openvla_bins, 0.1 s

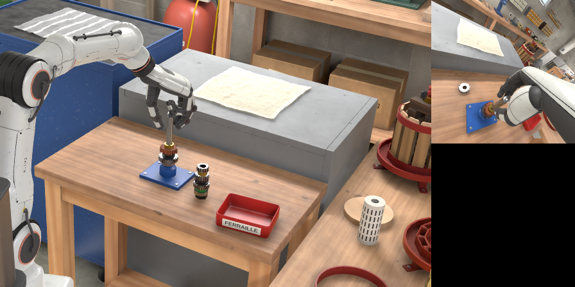R -130 -61 1996, -5 87 49, 91 -16 37, 29, tips 21 41 177, 33 91 178, 9 92 178, -14 57 94, -30 55 85. Camera 1088, 7 -88 -48

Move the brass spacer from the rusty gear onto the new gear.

127 139 134 128 128 128 54 128 128 128 128 128 128 128 128 128 128 128 128 128 128 128
